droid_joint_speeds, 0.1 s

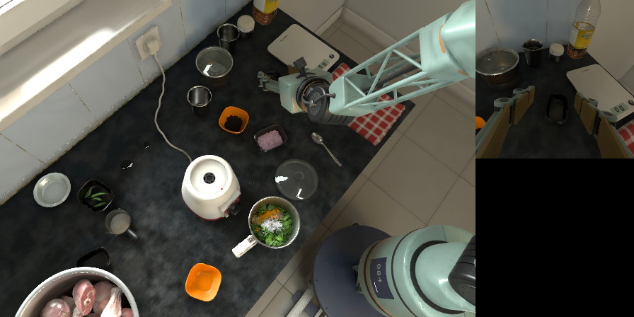R joints 44 25 134 -135 32 -19, 477 -607 111, 21 -72 -66, -96 -28 0, 90. Torso joints 21. Base. Camera 653 7 966, -5 -36 -93, -100 3 4

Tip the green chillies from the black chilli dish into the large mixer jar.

[-0.36, -0.08, -0.14, 0.47, -0.16, -0.41, 0.31, 0.000, 0.000, 0.000, 0.00]
